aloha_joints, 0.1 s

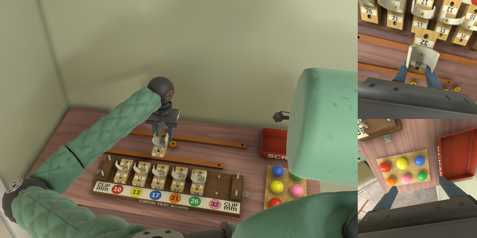R joints 70 53 -84 123 -106 88 -5, 621 -197 143, 0 0 -100, 97 -26 0, 107. L joints 51 42 -57 101 63 -99 34, 777 231 103, 1 0 -100, 26 97 1, 41. Torso joints 811. Base. Camera -148 223 1022, 74 -4 -67, -6 -100 -1
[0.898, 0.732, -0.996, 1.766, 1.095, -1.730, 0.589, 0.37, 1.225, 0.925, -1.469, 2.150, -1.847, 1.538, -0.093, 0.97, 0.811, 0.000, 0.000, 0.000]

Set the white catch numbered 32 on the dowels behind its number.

[0.876, 0.689, -1.012, 1.857, 1.079, -1.763, 0.714, 0.29, 1.225, 0.925, -1.469, 2.149, -1.847, 1.539, -0.094, 0.97, 0.810, 0.000, 0.000, 0.000]
